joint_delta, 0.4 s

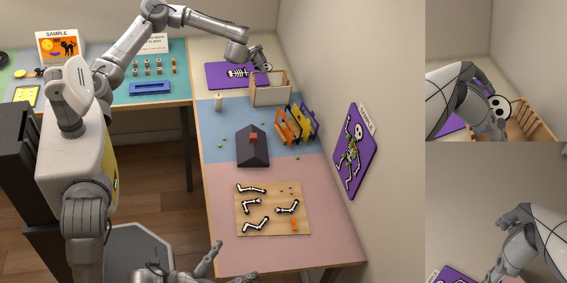R joints -9 26 54 144 -121 60 -93, 434 -403 295, 84 54 3, 54 -84 0, 104, tips 9 -10 133, 25 112 135, 7 113 135, -11 113 131. L joints 90 75 -98 82 -127 58 -43, 770 495 160, 63 -11 -77, -17 -98 0, 31, tips 14 -17 125, 17 -81 124, 7 -48 70, -11 -46 61. Torso joints 633. Base. Camera 303 -826 1233, 12 65 -75, 98 -18 0

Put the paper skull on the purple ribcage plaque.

R501500499500499500500500 L454518485366559372393485t500495500i500506499m500500500r500500500 B500500500
